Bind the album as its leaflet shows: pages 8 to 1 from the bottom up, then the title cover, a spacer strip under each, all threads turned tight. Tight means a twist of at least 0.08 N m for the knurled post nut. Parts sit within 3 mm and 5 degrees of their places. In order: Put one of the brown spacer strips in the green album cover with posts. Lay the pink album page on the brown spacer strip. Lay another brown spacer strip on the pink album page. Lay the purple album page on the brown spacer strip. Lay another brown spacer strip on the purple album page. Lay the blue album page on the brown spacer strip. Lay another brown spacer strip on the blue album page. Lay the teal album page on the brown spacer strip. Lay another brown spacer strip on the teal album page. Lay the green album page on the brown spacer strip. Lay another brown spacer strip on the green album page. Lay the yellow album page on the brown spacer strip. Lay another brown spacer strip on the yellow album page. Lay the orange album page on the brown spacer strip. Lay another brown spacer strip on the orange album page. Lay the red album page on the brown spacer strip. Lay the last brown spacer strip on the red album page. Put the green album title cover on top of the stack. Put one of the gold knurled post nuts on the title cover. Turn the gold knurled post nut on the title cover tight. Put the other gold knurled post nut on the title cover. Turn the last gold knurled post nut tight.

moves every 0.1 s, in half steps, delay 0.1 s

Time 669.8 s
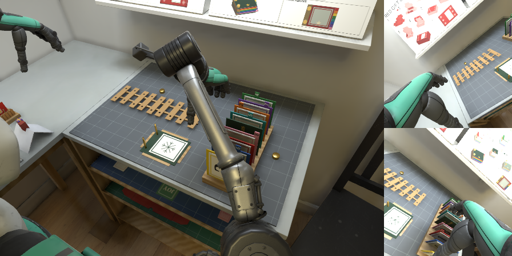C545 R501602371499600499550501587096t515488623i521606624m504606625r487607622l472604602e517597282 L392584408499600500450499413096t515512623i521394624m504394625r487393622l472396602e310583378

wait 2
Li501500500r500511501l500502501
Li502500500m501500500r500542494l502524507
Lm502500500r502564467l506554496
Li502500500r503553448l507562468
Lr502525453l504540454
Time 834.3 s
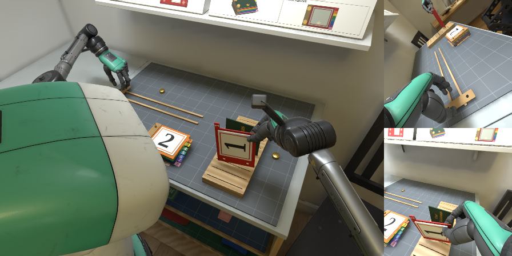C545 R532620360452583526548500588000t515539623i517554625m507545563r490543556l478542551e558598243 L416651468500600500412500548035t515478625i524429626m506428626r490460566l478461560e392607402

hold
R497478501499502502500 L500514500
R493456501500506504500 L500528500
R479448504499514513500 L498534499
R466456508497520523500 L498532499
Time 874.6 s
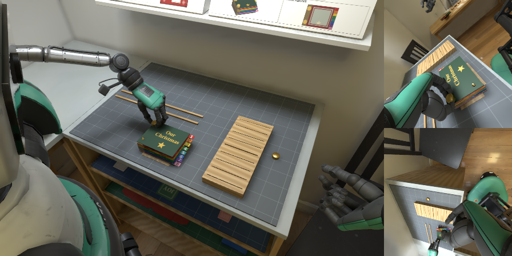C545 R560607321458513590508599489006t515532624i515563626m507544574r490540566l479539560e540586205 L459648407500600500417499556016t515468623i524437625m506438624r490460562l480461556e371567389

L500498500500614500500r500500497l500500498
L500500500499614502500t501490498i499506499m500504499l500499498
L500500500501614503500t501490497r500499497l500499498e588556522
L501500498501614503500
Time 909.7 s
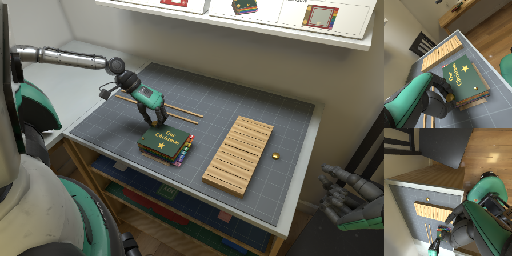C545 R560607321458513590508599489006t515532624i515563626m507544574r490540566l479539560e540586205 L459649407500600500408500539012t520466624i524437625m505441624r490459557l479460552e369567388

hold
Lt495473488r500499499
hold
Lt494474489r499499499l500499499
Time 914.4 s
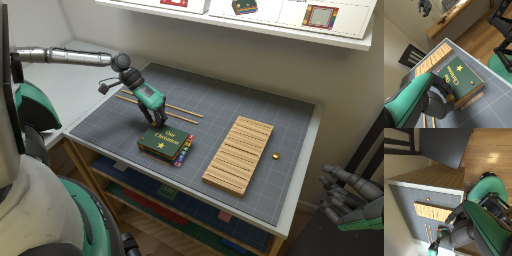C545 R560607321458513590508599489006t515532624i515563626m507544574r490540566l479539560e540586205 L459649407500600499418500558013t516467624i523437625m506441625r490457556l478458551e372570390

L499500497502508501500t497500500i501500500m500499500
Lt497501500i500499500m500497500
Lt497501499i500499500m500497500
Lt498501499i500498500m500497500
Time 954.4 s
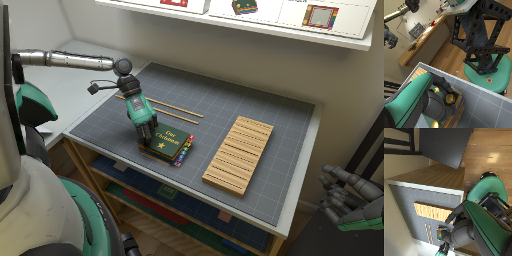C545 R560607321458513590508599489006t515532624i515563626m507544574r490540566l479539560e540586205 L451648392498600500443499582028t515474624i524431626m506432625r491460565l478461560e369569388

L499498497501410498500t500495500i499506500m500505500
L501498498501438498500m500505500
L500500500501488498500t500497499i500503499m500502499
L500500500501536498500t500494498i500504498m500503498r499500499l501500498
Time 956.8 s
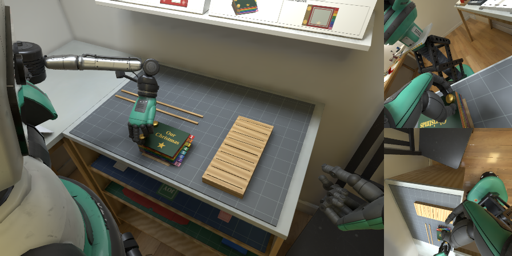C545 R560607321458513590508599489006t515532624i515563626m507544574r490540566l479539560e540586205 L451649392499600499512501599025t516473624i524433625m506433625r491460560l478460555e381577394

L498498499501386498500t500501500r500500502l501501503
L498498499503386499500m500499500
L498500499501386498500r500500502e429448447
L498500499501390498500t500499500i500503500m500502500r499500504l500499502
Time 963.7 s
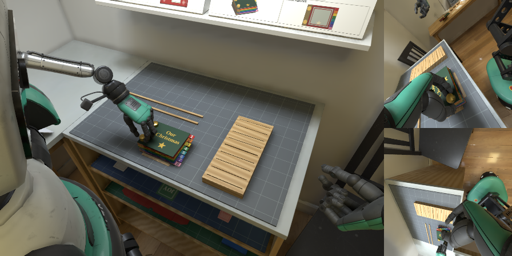C545 R560607321458513590508599489006t515532624i515563626m507544574r490540566l479539560e540587205 L451648391499600500408499539023t515472624i524434625m506434625r490460565l479461559e361561380

L500500500500536500500t501495498i499502499m500501499r500500499l500500499
L499500502500576500500t501491498i499504499m500503499r500500497l501500497
L501500503498600499500t501492498
L502500501498612499500i499505499m500504499r500500497
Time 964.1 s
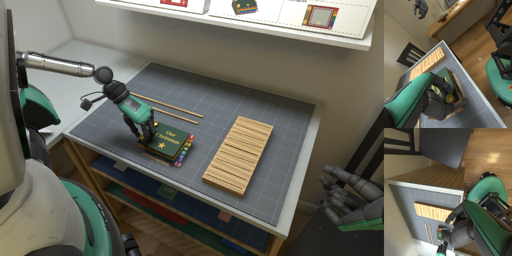C545 R560607321458513590508599489006t515532624i515563626m507544574r490540566l479539560e540587205 L451649391499600500422499563017t516468624i524436625m506436625r490460564l479461558e366566385

L503500499500614500500t500493498i499506498m500505498r500500497l501500497
L503498499500614500500t499491497
L502498501499612502500t499490497i499506498r500500497e580544538
L500498500501612503500r500499497l500500498
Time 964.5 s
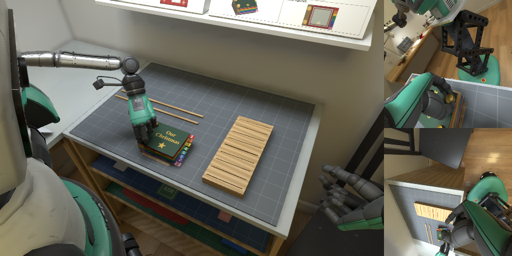C545 R560607321458513590508599489006t515532624i515563626m507544574r490540566l479539560e540587205 L451649392501600499483501599016t516468624i523437625m506437624r490460561l479461555e376575392

L501498498502614501500l500500498
L501502498501614503500r500499497l500499498
L501498498501610503500t500492498i500504499m500503499r500500499
L501498498502590501500t500497500i500501500m500501500l500500501
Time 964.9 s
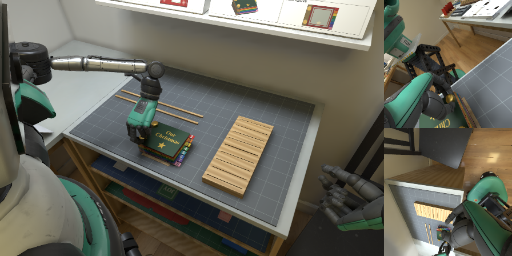C545 R560607321458513590507599489006t515532624i515563626m507544574r490540566l479539560e540586205 L451649392500600499561501579016t515468624i523438625m506437624r490459558l479461553e391582397

L501498498502566501500t500501500i500499500m500499500r500500501e524502506
L500498500502536501500t500501500i500499500m500499500r500500501
Lt500502500i500498500m500498500
L500500500500502500500t500502500i500498500m500497500
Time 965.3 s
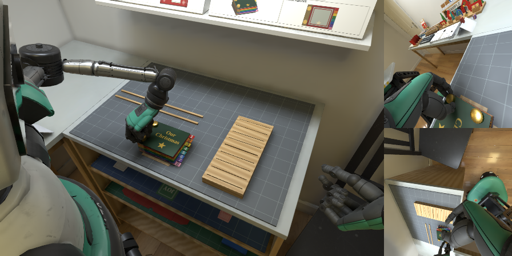C545 R560607321458513590508599489006t515532624i515563626m507544574r490540566l479539560e540586205 L451648391499600499592501539019t515470624i524436625m507435625r490459559l479461553e397584398

Lt500502500i500498500
Lt500503500r500500501
L498500499500496500500i500498500r500500502l500500502
L498500499500476500500t500502500m500499500
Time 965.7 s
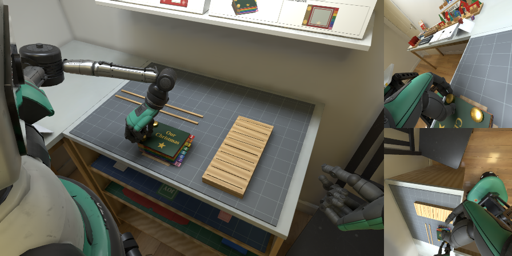C545 R560607321458513590508599489006t515532624i515563626m507544574r490540566l479539560e540586205 L451649391499600499592501540025t515473624i524434625m507433625r490460560l479461554e397584398

L498500499500452500500t500502500r500500502
L499500502500422500500i500499500r500500502l500500502
L499500502500400500500
L497498501500390500500r500500502
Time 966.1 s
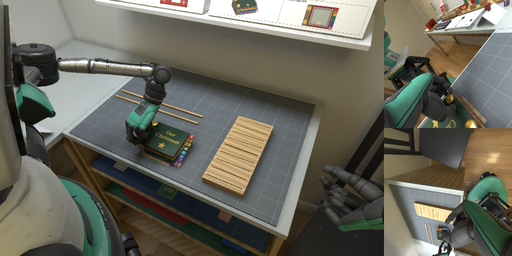C545 R560607321458513590508599489006t515532624i515563626m507544574r490540566l479539560e540586205 L451649391499600500567501574027t515474624i524432625m507432625r490460562l478461556e394583398

L497498501500386500500r500500502l501500502
L497500501500386500500
L498500499501386498500r500500502
L498498499501386498500r500500502l500500502
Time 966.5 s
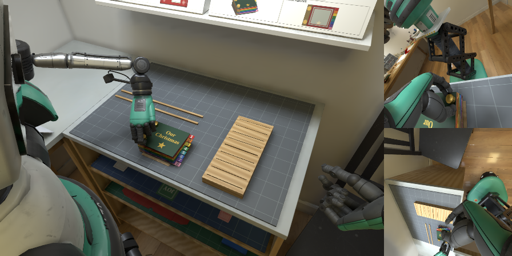C545 R560607321458513590508599489006t515532624i515563626m507544574r490540566l479539560e540586205 L451649392499600500491500600028t515474624i524432625m507432625r491460564l479461558e381577394

L498498499501386498500
L498500499501386498500l500500501e431446447
L498498499501390498500t500498500i500502500m500502500
L501498498501410498500t500496500i500504500m500504500
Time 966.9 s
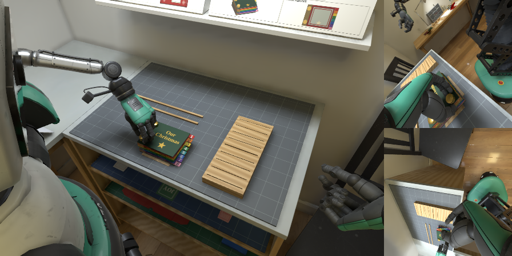C545 R560607321458513590507599489006t515532624i515563626m507544574r490540566l479539560e540587205 L451649391499600500415499553027t515474624i524432625m507432625r491460566l479461560e363563382

L501498498501440498500t500496500
L500500500501488498500t500496500i500504500m500504500
L500500500500536500500i500501500m500501500
L500500500500576500500t500494498i500503499m500502499r500500498l500500498
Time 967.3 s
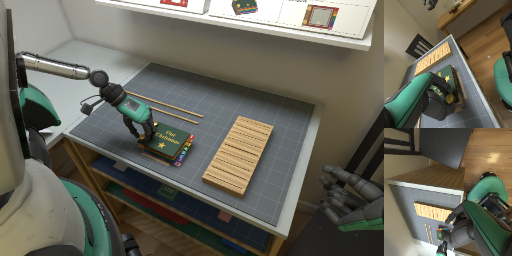C545 R560607320458513590508599489006t515532624i515563626m507544574r490540566l479539560e540587205 L451649391499600500409499541019t515470624i524436625m507436625r491460566l479461560e361561380

L502500501498600499500t501490497i499504498m500504498r500500497
L502500501498612499500t501490497i499505499m499505498l501500497
L503498499498614499500t500490497i499505499m499505498r499500497
L503498499499614502500r499500497l501499497
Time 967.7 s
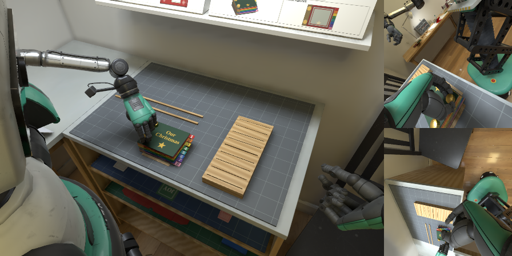C545 R560607321458513590508599489006t515532624i515563626m507544574r490540566l479539560e540587205 L451649392500600500454500589016t516468623i523437625m506437624r491460563l479461557e369569388

L501500498501614503500i499505499e580546538
L501498498502612501500r500500497l500500498
L501498498500612500500r500499497l500500498
L501500498499614502500
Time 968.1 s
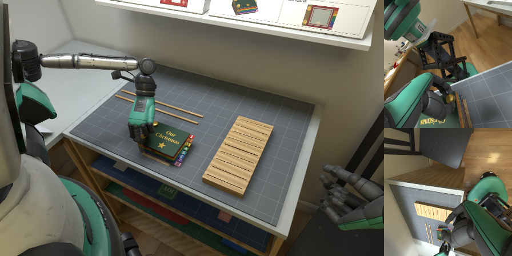C545 R560607321458513590508599489006t515532624i515563626m507544574r490540566l479539560e540586205 L451649392500600499543501590016t516468624i523437625m505438624r490460559l479460554e388581396

L501500498501610503500t500492498i500504499m500503499r500500498
L501500498502590501500t500497500i500501500m500501500r500501501e540512508
L499498497502562501500t500501500i500499500m500499500l500500501
L498498499502518501500t500501500i500499500m500498500
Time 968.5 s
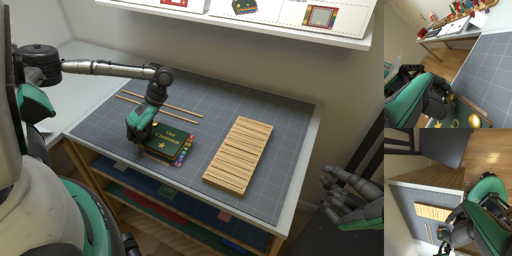C545 R560607321458513590507599489006t515532624i515563626m507544574r490540566l479539560e540586205 L451649391499600499587501549017t516469624i523436625m505437624r490460558l479460553e395584398

L499500502502472501500t500502500i500498500m500498500
L499502502500436500500t499502500i500497500m500497500
L497500501500414500500m500498500
L497498501500406500500r500500501l501500501
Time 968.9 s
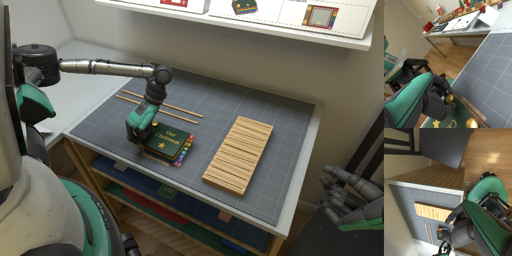C545 R560607321458513590508599489006t515532624i515563626m507544574r490540566l479539560e540586205 L451649391499600499572501569022t516471624i523434625m505435624r490460559l478460554e394583398

L497500501500404500500t500501500
L498500499500404500500t500502500i500499500m500499500r500500503l501501502
L500498500500402500500r500499503l500501502
L500498500501402498500t500502500m501499501r500499503l500501502
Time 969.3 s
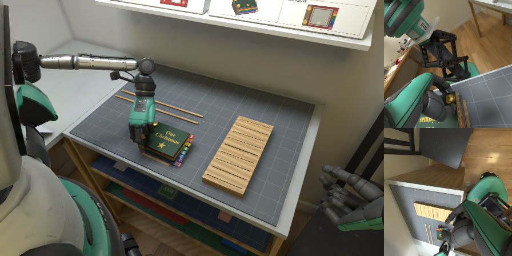C545 R560607321458513590508599489006t515532624i515563626m507544574r490540566l479539560e540586205 L451649391499600499501501600025t515473624i523432625m505433624r490460562l479461556e381577394

L497500501501404498500m501499501r500500502l500500502
L498500499501404498500r500500502
L498498499500406500500t500498500i500503500m500502500r500500503l500500502e441452460
L498498499500422500500t500496500i500505500m500505500r500500502
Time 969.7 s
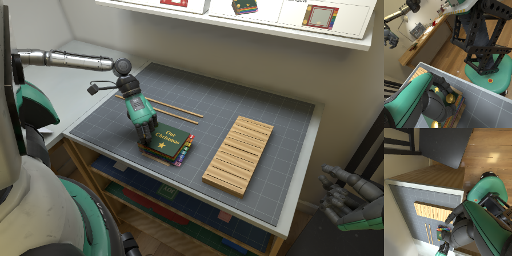C545 R560607321458513590508599489006t515532624i515563626m507544574r490540566l479539560e540586205 L451649392499600500443500582027t515474624i523432625m506432625r490460564l478461558e371570389

L500500500501448498500i500505500
L500500500501490498500t500497500
L500500500501530498500m500501499
L500500500500564500500t500495499i500503499m500503499r500500498l501499499
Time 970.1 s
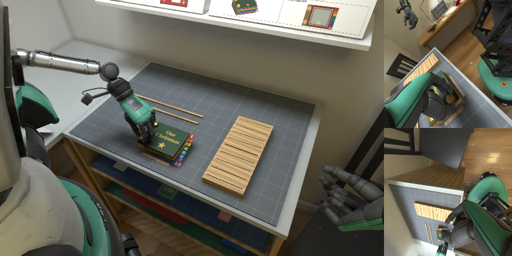C545 R560607320458513590508599489006t515532624i515563626m507544574r490540566l479539560e540586205 L451648391499600500425500566019t516470624i524436626m506436626r490460566l478461559e365564384

L500500500500586500500t500491497i499505498m500505498r500500497l501499497
L502500501500594500500t500490497i499505498
L502500501500596500500i499506499m500505499r500500497
L500498500499596502500t499495499i500506499m500504499r500500497l500500498
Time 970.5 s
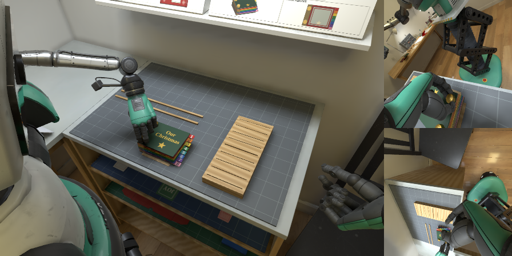C545 R560607321458513590508599489006t515532624i515563626m507544574r490540566l479539560e540586205 L451649392500600500477500597016t517468623i523436625m506438625r490460563l479460557e374572391

L500498500499596502500t497493499l500500498e569536527
L501500498500596500500t497491498i499506498m500504498r500500497l500499498
L498500499502596501500t496493498i499505499m500502499l501499498
L499500497500596500500t496494498i499504499r500499497l500499498
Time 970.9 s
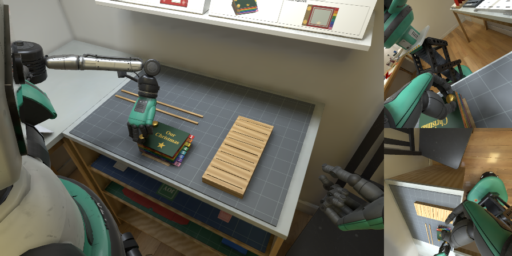C545 R560607321458513590508599489006t515532624i515563626m507544574r490540566l479539560e540586205 L451649392500600499545501589015t518468624i524438625m506439625r490460560l479460554e387580396

L501500498499594502500t496496498i500503499m500502499r500500498
L501500498501576503500t499498500i500500499m500501500r500500501l500500501
L501498498502556501500t501500500i500499500m500499500
L501498498500530500500t501501500i500498500
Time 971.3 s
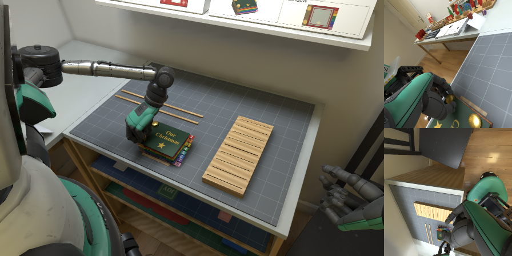C545 R560607321458513590508599489006t515532624i515563626m507544574r490540566l479539560e540586205 L451649392499600499588501547016t518469624i524438625m506437625r490460559l479459553e396584398

Lt500502500i500497501m500499500
Lt500502500i500497500m500498500
Lt499504500i500496500m500496500
Lt500503500
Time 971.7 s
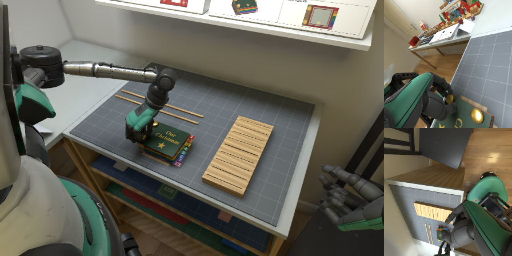C545 R560607321458513590508599489006t515532624i515563626m507544574r490540566l479539560e540586205 L451648391499600499592501539022t519472624i524434625m506435625r491459560l479459554e397585398

Lt498502500m500497500r500500502l500500502
L500500500500496500500t498501500i500499500
L500502500500480500500t497501500e497492501
L500502500500456500500r500500502l500500502
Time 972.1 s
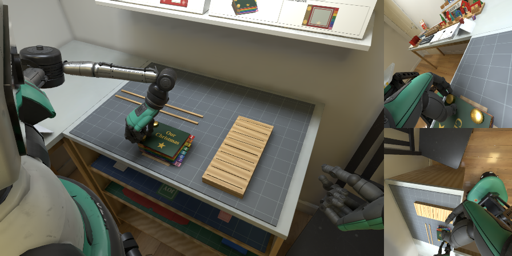C545 R560607321458513590508599489006t515532624i515563626m507544574r490540566l479539560e540586205 L451649391499600499591501542027t517474624i524432625m506432625r491459562l478459556e397585398

L497500501500428500500
L497500501500408500500r500500502
L497502501500398500500r500500502l500501501
L497500501500396500500
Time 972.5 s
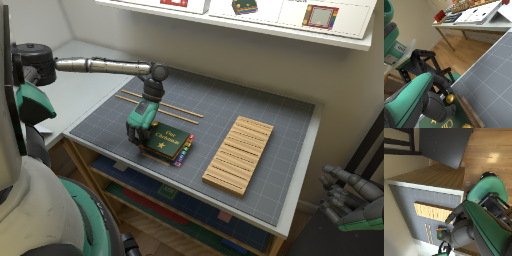C545 R560607321458513590508599489006t515532624i515563626m507544574r490540566l479539560e540586205 L451649391499600500547501588027t515474624i524432625m506432625r491460564l478460558e389582397

L497500501500396500500r500500502
L497500501501396498500l501501501
L497500501501396498500
L497500501501396498500m500499500
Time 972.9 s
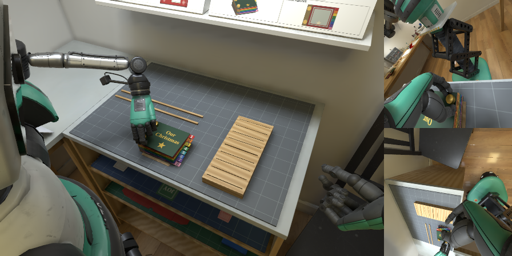C545 R560607321458513590508599489006t515532624i515563626m507544574r490540566l479539560e540586205 L451649392499600500483500599028t515475624i524432625m506432625r491460566l479461559e379576393

L500500500501396498500
L500500500500400500500e442452456
L498500499500418500500
L500500500501440498500
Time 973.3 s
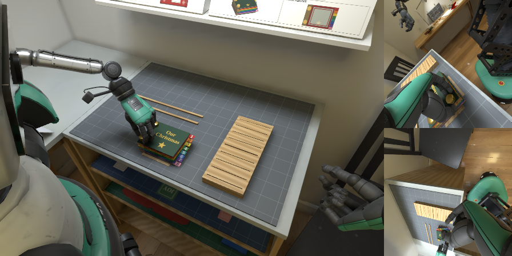C545 R560607320458513590508599489006t515532624i515563626m507544574r490540566l479539560e540586205 L451649391498600500421499562028t515475624i524432625m506431625r491460566l479461559e366565385

L499500497501468498500
L500500500501488498500
hold
Lt500498500i500502500m500502500l500500501
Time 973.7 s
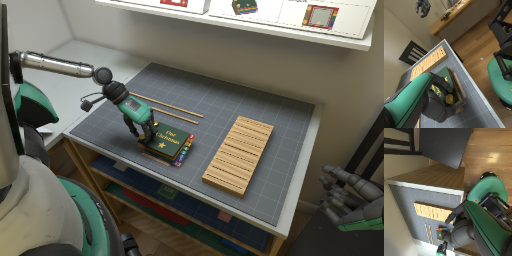C545 R560607321458513590508599489006t515532624i515563626m507544574r490540566l479539560e540586205 L451649391499600500410500544028t515475624i524432625m506431625r491460566l479461559e362561381

Lt500496500i500505500m500508500
Lt500496500m500510500
Lt500496500i500505500m500505500
Lt500496500i500505500m500499500
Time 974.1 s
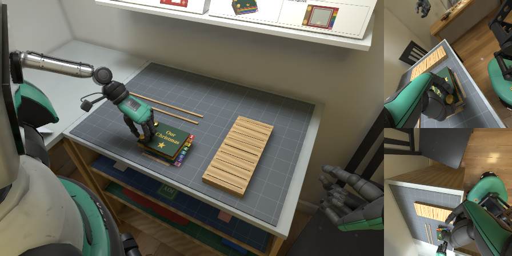C545 R560607321458513590508599489006t515532624i515563626m507544574r490540566l479539560e540586205 L451649391500600500410500544019t515471624i524437625m506438626r491460566l479461560e362561381

Lt500496499i500502499m500503499
Lt501486496i499506498m500508497r499500498l500500498
Lt502477491i498510496m499514494r499500497
Lt501483494i498508497m500511495l501500497
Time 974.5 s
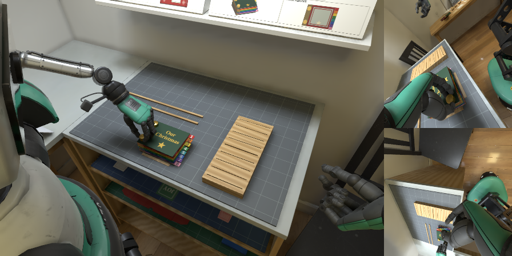C545 R560607321458513590508599489006t515532624i515563626m507544574r490540566l479539560e540586205 L451649391500600500410500544016t515469624i524438625m506438625r490460565l479461559e362561381

Lt501482494i498509497m500511496r500500497l501499497
L500498500500504500500r500500497
L500498500500516500500t502482494l501500498
L500500500500530500500i499510497r500500497l500500498
L498500499500538500500
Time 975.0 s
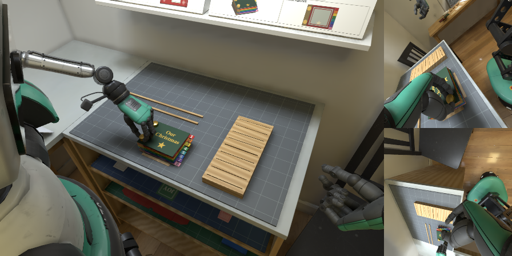C545 R560607321458513590508599489006t515532624i515563626m507544574r490540566l479539560e540586205 L451649391500600500412500548014t515468624i523438625m507440625r490460561l479460555e362562382

L498500499500540500500t501480493r500499497l500500498
L498500499499540502500t500479492i498511496m499511495l500499498
L498500499499538502500t499476491i498513496m499511495r500499498l500499498
L498500499500524500500t498475490i497514495m499512494r500499498
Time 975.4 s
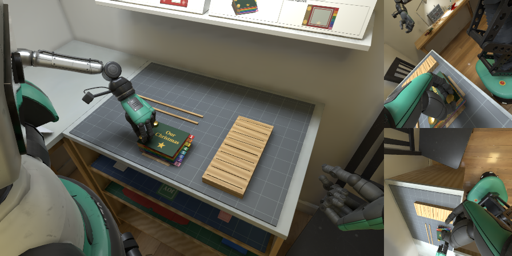C545 R560607321458513590508599489006t515532624i515563626m507544574r490540566l479539560e540586205 L451649392500600500430500571013t519468624i524438625m506441625r490459558l479460553e366566385

Lt496475490l500499499
Lr500499499l500499499
Lt495476490i498514495r500498499
L498498499500502500500
L498498499500512500500
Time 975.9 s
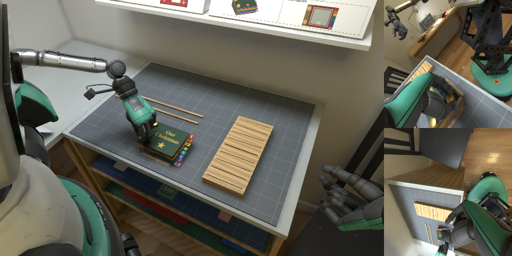C545 R560607321458513590508599489006t515532624i515563626m507544574r490540566l479539560e540586205 L451649392500600499437500578012t520467624i523438625m505442625r490458556l478458551e368567387

L498498499500524500500
L498498499502532501500t494476490
L499498497502530501500t496482494i499511497m500508496
L498498499500520500500t498494498i500504499m500503499
